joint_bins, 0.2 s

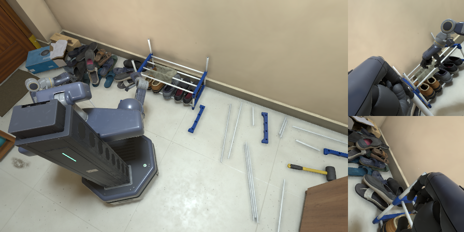R joints -32 19 51 106 20 -73 -39, 539 -198 374, 33 11 -94, 90 28 34, 18, tips 17 23 107, 17 70 108, 6 43 74, -10 41 66, -21 39 60. L joints 46 49 -30 110 90 -95 -20, 424 137 579, 12 -44 -89, -42 79 -45, 0, tips 21 -43 81, 18 -44 123, 6 -44 75, -10 -40 67, -22 -38 60. Torso joints 41. Base. Camera -473 -378 1586, 48 -4 -88, -18 -98 -5

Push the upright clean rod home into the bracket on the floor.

128 128 128 128 128 128 128 50 128 128 128 128 128 128 128 128 128 128 128 128 128 128 128 129 125 127 129 127 127 126 0 128 128 128 128 126 128 128 128 128 128 128 128 128 128 128 128 128 128 128
